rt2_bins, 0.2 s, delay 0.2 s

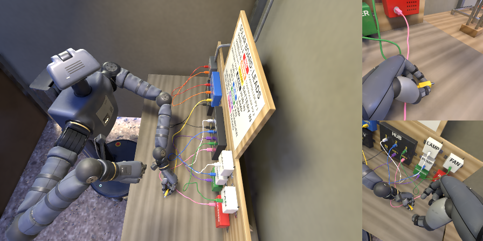R 386 -287 362, -7 25 -97, 96 26 0, 24, tips 15 20 125, 15 74 125, 7 43 74, -10 40 66, -21 39 60. L 502 -268 13, -13 -64 -75, -98 20 0, 0, tips 17 -37 124, 16 -58 125, 6 -43 70, -10 -40 62, -21 -39 56. Base. Camera 581 -525 1116, -7 56 -83, 98 19 5

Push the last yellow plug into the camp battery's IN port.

0 128 128 128 128 128 128 193 128 128 128 128 128 128 128 128 128 128 128 128 128 128 128 122 140 145 130 129 128 255 128 130 129 128 127 129 128 128 127 128 128 127 128 128 127 128 128 128
